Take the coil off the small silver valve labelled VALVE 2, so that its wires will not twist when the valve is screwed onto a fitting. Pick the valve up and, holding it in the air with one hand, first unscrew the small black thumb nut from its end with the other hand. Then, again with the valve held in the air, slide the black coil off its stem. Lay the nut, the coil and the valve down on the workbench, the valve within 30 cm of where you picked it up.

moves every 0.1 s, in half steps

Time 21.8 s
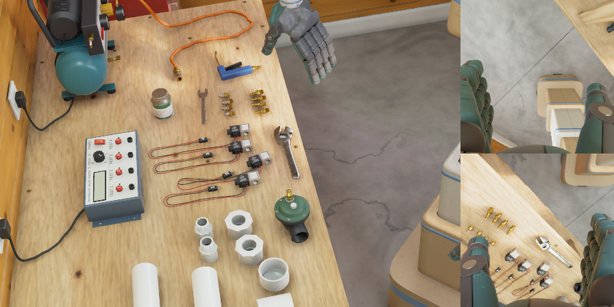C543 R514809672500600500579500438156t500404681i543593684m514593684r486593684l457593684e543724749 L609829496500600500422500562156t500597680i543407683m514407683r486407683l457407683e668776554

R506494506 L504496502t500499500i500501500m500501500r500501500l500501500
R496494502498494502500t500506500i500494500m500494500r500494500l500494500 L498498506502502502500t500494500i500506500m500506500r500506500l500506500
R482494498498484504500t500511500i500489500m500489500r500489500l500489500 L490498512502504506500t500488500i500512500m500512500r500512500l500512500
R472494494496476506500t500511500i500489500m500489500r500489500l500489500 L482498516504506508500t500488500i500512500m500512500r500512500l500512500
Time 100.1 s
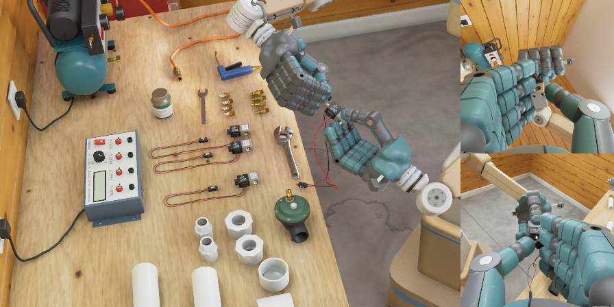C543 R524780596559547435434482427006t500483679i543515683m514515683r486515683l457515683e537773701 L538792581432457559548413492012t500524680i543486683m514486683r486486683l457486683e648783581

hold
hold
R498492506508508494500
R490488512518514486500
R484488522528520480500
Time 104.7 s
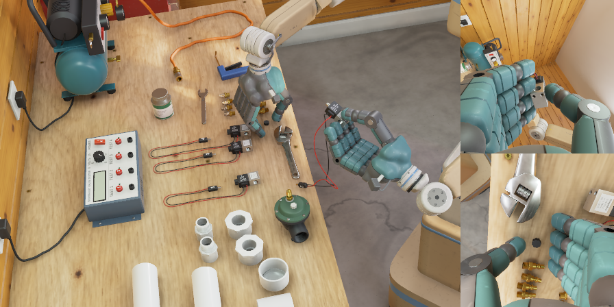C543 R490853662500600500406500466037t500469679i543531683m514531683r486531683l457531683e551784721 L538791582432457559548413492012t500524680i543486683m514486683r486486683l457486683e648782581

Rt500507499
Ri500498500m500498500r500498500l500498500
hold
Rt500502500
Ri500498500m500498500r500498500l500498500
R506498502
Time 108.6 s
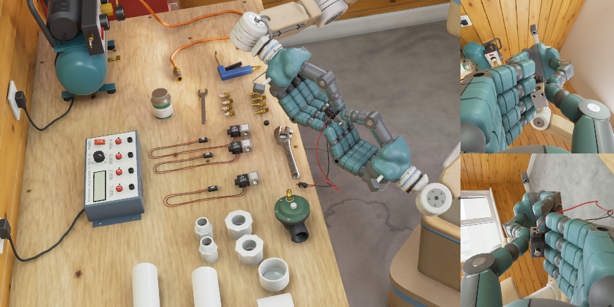C543 R530785589566549443462587531025t500472680i543523684m514523684r486523684l457523684e539777688 L538792581432457559548413492012t500524680i543486683m514486683r486486683l457486683e648782581

Rt500505500i500495500m500495500r500495500l500495500
Ri500495500m500495500r500495500l500495500
Rt500505500i500495500m500500499r500500499l500495500
Rt500505500i500494500m500501500r500501500l500494500
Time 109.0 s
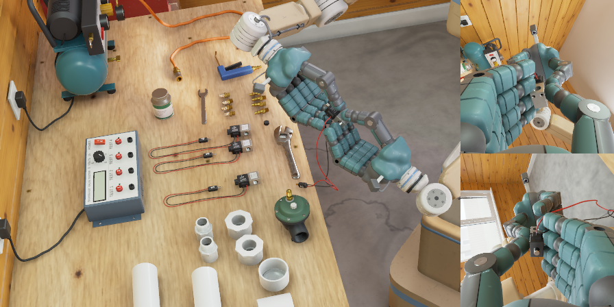C543 R530785589566549443462587530020t500474681i543520684m514520684r486520684l457520684e539777688 L538792581432457559548413492012t500524679i543486683m514486683r486486683l457486683e648783581

Rt500506500
Rt500507500
Rt500507499i500493499l500493499
Rt500503499 Lt500474489i500512495m500513495r500517492l500512495
hold
Lt500478492i500511496m500511496r500515493l500511496
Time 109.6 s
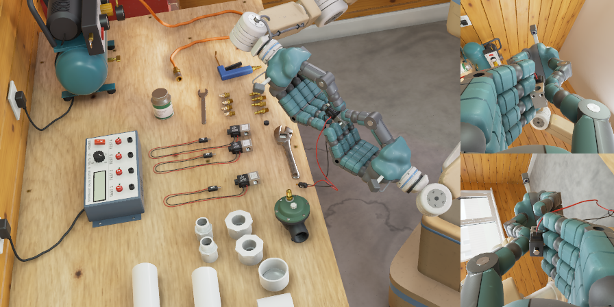C543 R530785589566549443462587530019t500475682i543519684m514519684r486519684l457519684e539777688 L538792581432457559548413492012t500524679i543486683m514486683r486486683l457486683e648782581

hold
Lt500474489i500512495m500513494r500517491l500512495
Rt500510496i500496498m500496498r500496498l500496498 Lt500470487i500514494m500515494r500519491l500514494
Rt500525490i500489496m500489496r500489496l500489496 Lt500467484i500516493m500517492r500521489l500516493
Rt500537480i500483493m500483493r500483493l500483493 Lt500469486i500515494m500516493r500520490l500515494
Rt500541478i500482493m500482493r500482493l500482493 Lt500474489i500513495m500514494r500518491l500513495
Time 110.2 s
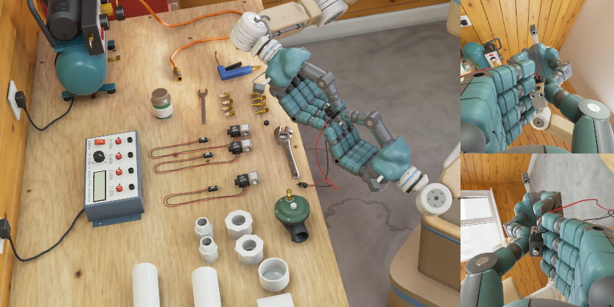C543 R530785589566549443462587530015t500477681i543518683m514518684r486518684l457518683e539777688 L538792581432457559548413492011t500523679i543486683m514486683r486486683l457486683e648782581

Rt500540478 Lt500479492i500511495m500512495r500515492l500511495
Li500511496r500516492l500511496
L510490506t500477491i500512495r500517491l500512495
R502496502 Lt500473489i500514495m500515494r500519491l500514495
R502496504 Lt500470487i500515494m500516493r500521490l500515494
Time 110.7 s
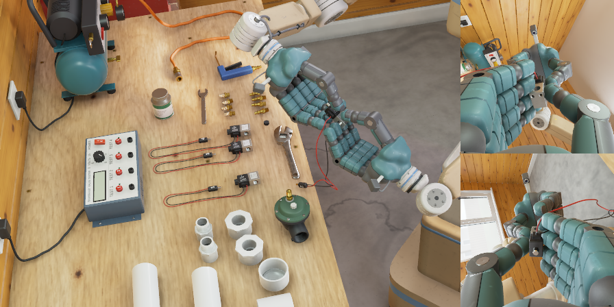C543 R530785589566549443462587530015t500477680i543517683m514517683r486517683l457517683e539777688 L538792581432457559548413492011t500523679i543486683m514486683r486486683l457486683e648783581

R500494504 Lt500468485i500516493m500517492r500521489l500516493
R498492506 Lt500470487m500517493l500515494
R496492506 Lt500475490i500513495m500514494r500519491l500513495
R494490508 Lt500474489i500514494m500515493
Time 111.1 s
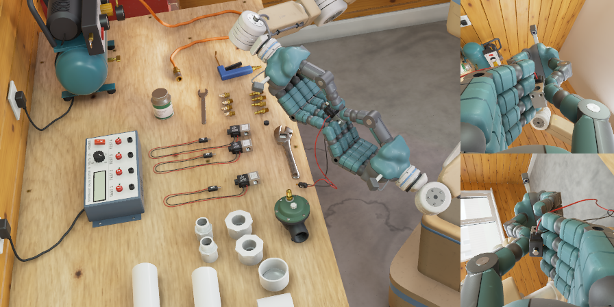C543 R530785590566549443462587530015t500477680i543517683m514517683r486517683l457517683e539776689 L537791582432457559548413492011t500523679i543486683m514486683r486486683l457486683e648783582

R494490510 Lt500470487i500515494m500517493r500521490l500515494
R496490510
R496490508 Lt500474490i500513495m500514494r500518491l500513495
R494490508 Lt500479492i500511496m500512495r500516492l500511496
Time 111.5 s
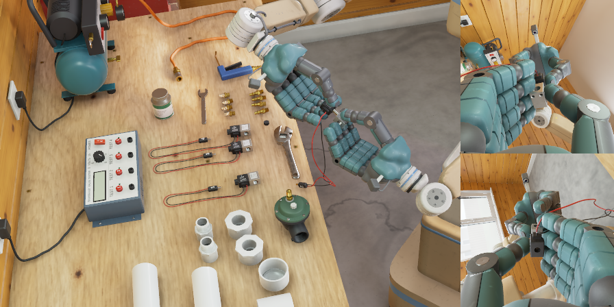C543 R528783592566549443462587531014t500478679i543518684m514518684r486518684l457518684e538775690 L538792581432457559548413492012t500523679i543486683m514486683r486486683l457486683e648783581

R494488510
R494488510
R492486510
R492486510
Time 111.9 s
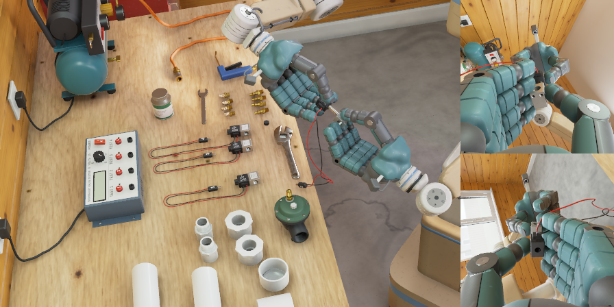C543 R525782594566549443462587531014t500479679i543518684m514518684r486518684l457518684e536773691 L538792581432457559548413492012t500524679i543486683m514486683r486486683l457486683e648783581

R492486512
R490486514
R488484514
R490486514
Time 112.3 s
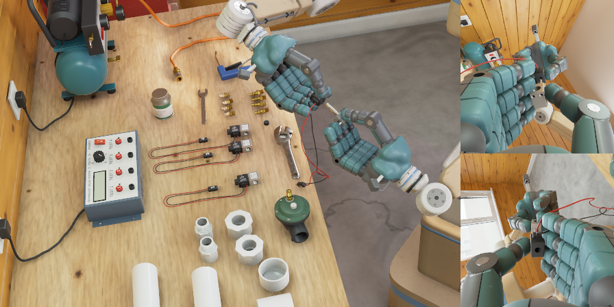C543 R522779596566549443462587531014t500479679i543518684m514518684r486518684l457518684e535770692 L538792581432457559548413492012t500524679i543486683m514486683r486486683l457486683e648783581

R498490508
R502494504
hold
hold
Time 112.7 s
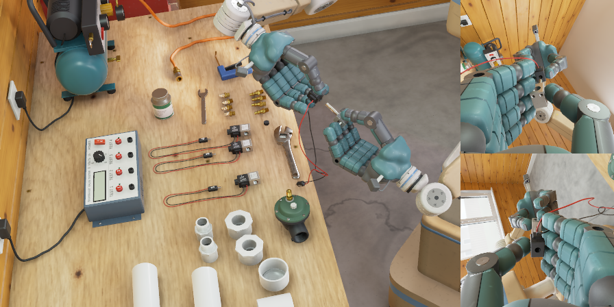C543 R521779597566549443462587531014t500479679i543518684m514518684r486518684l457518684e534770692 L538792581432457559548413492012t500524679i543486683m514486683r486486683l457486683e648783581

hold
R492492510502502500500
R480492518508504500500
R472504520518512498500
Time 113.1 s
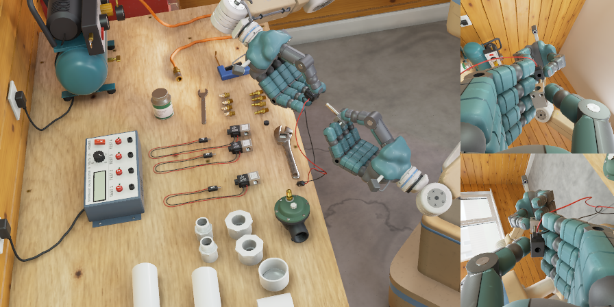C543 R519778599565550443462586534014t500479679i543518684m514518684r486518684l457518684e533768693 L538792581432457559548413492012t500524679i543486683m514486683r486486683l457486683e648783581

R474522516530518498500
R474538514538526498500
R472548512544534498500
R468556516548540498500
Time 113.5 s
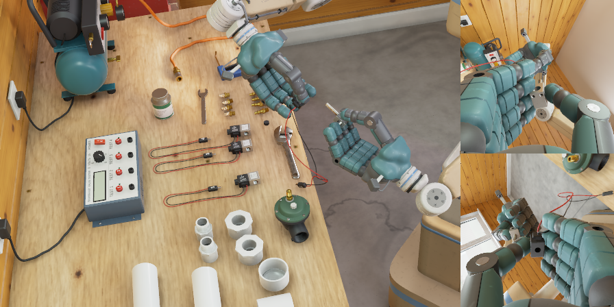C543 R511787602556564447474574562014t500479679i543518684m514518684r486518684l457518684e533767693 L538792581432457559548413492012t500524679i543486683m514486683r486486683l457486683e648783581

R464558518550544498500
R462554522550546498500
R462550524548548500500
R462548526546552502500
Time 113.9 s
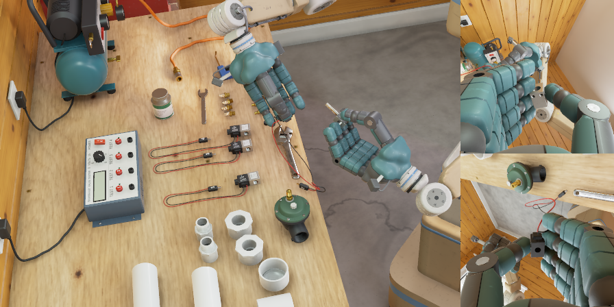C543 R502800607541581458502546589014t500479679i543518684m514518684r486518684l457518684e534768690 L538792581432457559548413492012t500524679i543486683m514486683r486486683l457486683e648783581

R462548528544554504500
R466550528542558504500
R470554524540560504500
R474556524538564504500
